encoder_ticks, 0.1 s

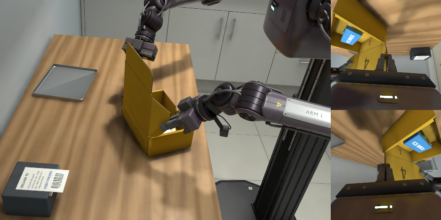R joints 44 41 -54 91 -49 -7 51, 573 -54 149, 34 66 -67, -89 46 0, 2. L joints -16 56 -5 124 -34 -29 61, 481 223 148, 67 -32 -67, 44 90 0, 9. Torso joints 845. Base. Camera 631 1021 784, -14 -80 -58, -99 11 10
2551,2518,1437,3085,1489,1970,2632,2,1870,2684,1995,3457,1656,1723,2741,9,845,0,0,2048

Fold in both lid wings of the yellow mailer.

2502,2536,1447,3150,1553,1902,2665,1,1840,2649,1970,3488,1753,1643,2698,0,845,0,0,2048
